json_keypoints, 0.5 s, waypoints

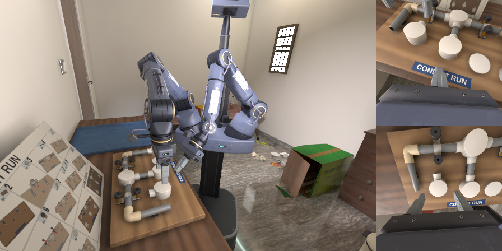R 575 -143 110, -1 0 -100, -83 -56 1, 73. L 442 -123 35, 50 -47 -73, -67 -74 1, 0. Base. Camera 1032 40 478, -91 -19 -36, -22 97 4
{"right": {"points": [575.5, -142.1, 229.9, 613.0, -116.5, 109.5, 536.2, -168.9, 110.3]}, "left": {"points": [381.2, -66.8, 122.5, 435.1, -130.5, 35.6, 448.5, -115.7, 35.3]}, "base": [0.0, 0.0, 0.000]}

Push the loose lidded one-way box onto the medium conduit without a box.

{"right": {"points": [578.3, -140.7, 198.9, 616.6, -114.8, 78.7, 539.7, -167.3, 79.0]}, "left": {"points": [379.9, -62.8, 106.1, 431.0, -121.8, 14.4, 444.3, -106.8, 14.4]}, "base": [0.1, -0.1, 0.000]}
